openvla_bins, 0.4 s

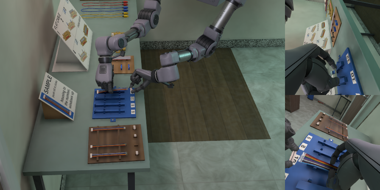R -149 -20 1775, 13 76 64, -13 65 -74, 6, tips 15 31 109, 22 58 110, 5 45 62, -12 43 56, -28 40 51. L -49 -32 1779, -72 65 25, 39 67 -63, 10, tips 14 -30 124, 22 -65 125, 5 -45 63, -12 -42 56, -28 -39 51. Base. Camera 1146, 1 -78 -62

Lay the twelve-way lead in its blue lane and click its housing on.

128 128 128 128 128 128 0 128 128 128 128 128 128 128 128 128 128 128 128 128 128 128 128 128 128 128 128 128 0 128 128 128 128 128 128 128 128 128 128 128 128 128 128 128 105 109 127
